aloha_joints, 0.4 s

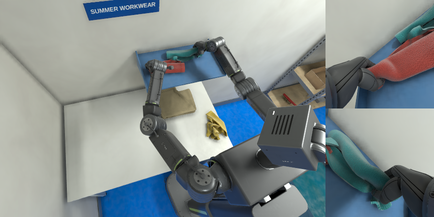R joints 68 12 -24 43 27 -62 6, 768 -215 406, 12 6 -99, 99 3 13, 8, tips 17 27 102, 17 53 104, 6 41 107, -11 39 103, -23 40 92. L joints 69 14 -50 59 34 -67 31, 730 104 407, 10 -4 -99, -99 6 -11, 10, tips 14 -39 100, 17 -71 108, 4 -53 106, -10 -64 102, -23 -65 92. Torso joints 939. Base. Camera 106 378 1214, 40 -24 -88, -41 -91 6
[1.207, 0.246, -0.877, 1.037, 0.594, -1.177, 0.543, 0.12, 0.014, -0.039, 0.100, 0.017, -0.071, 0.108, 0.004, -0.053, 0.106, -0.010, -0.064, 0.102, -0.023, -0.065, 0.092, 1.189, 0.210, -0.420, 0.751, 0.463, -1.088, 0.111, 0.10, 0.017, 0.027, 0.102, 0.017, 0.053, 0.104, 0.006, 0.041, 0.107, -0.011, 0.039, 0.103, -0.023, 0.040, 0.092, 0.939, 0.000, 0.000, 0.000]

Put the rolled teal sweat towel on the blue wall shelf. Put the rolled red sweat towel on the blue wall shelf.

[1.208, 0.243, -0.877, 1.033, 0.595, -1.177, 0.542, 0.88, 0.012, 0.003, 0.104, 0.018, -0.084, 0.105, 0.003, -0.080, 0.105, -0.011, -0.081, 0.102, -0.023, -0.081, 0.089, 1.190, 0.209, -0.419, 0.744, 0.464, -1.085, 0.110, 0.87, 0.012, -0.004, 0.104, 0.018, 0.081, 0.106, 0.003, 0.082, 0.106, -0.012, 0.080, 0.102, -0.024, 0.080, 0.090, 0.939, 0.000, 0.000, 0.000]
